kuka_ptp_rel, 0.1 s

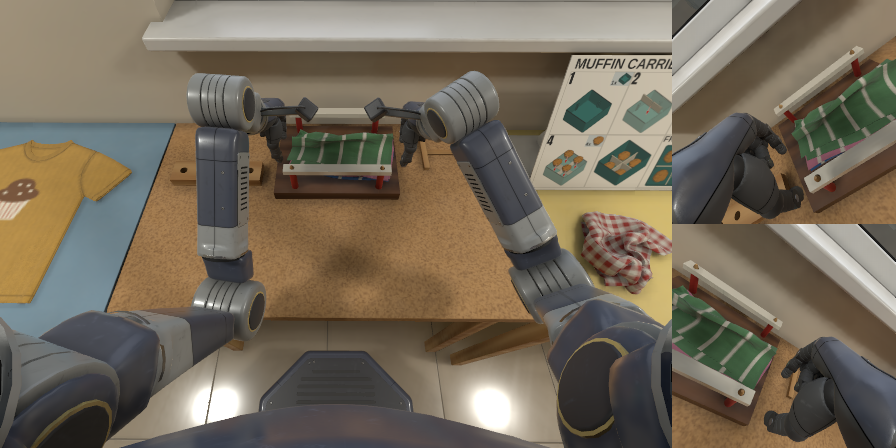R joints 30 44 -53 103 18 -92 37, 543 -137 156, 4 5 -100, 100 -5 4, 29, tips 15 16 125, 15 77 126, 6 44 74, -10 40 66, -22 39 60. L joints -16 34 7 100 -5 -93 4, 553 113 155, 4 -5 -100, -100 5 -4, 28, tips 15 -17 124, 15 -77 125, 6 -43 74, -10 -40 66, -22 -39 60. Torso joints 537. Base. Head 0 60. Camera 100 -1 622, 50 0 -87, 0 -100 0

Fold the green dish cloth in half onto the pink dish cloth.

R: PTP_REL {A1 2.59, A2 -1.81, A3 -0.51, A4 4.30, A5 0.37, A6 -2.25, A7 -1.06}
L: PTP_REL {A1 0.40, A2 -1.94, A3 0.42, A4 4.58, A5 0.25, A6 -3.11, A7 -0.42}
